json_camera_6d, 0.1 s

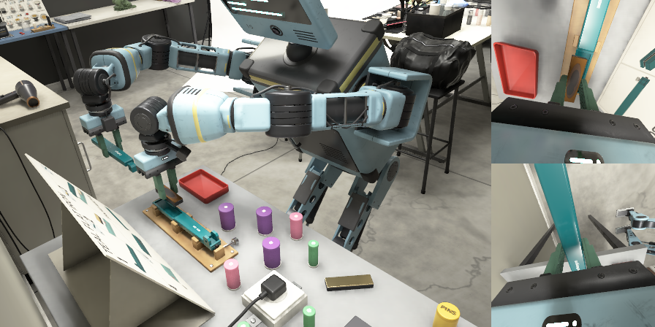R -388 -39 1155, 8 85 52, 74 -40 53, 33. L -195 70 997, 8 85 52, -74 40 -54, 24. Base. Camera 644, -8 -85 -52
{"right": {"position": [-0.388, -0.039, 1.155], "rotation": [-0.663, -0.342, 0.665, 0.744, -0.401, 0.535], "gripper": 0.033}, "left": {"position": [-0.195, 0.070, 0.997], "rotation": [0.663, 0.339, -0.668, -0.744, 0.399, -0.536], "gripper": 0.024}, "base": [0.000, 0.000, 0.000]}

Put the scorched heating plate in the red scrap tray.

{"right": {"position": [-0.388, -0.040, 1.155], "rotation": [-0.664, -0.342, 0.665, 0.743, -0.401, 0.535], "gripper": 0.001}, "left": {"position": [-0.174, 0.047, 1.022], "rotation": [0.663, 0.338, -0.668, -0.744, 0.401, -0.535], "gripper": 0.000}, "base": [0.000, 0.000, 0.000]}
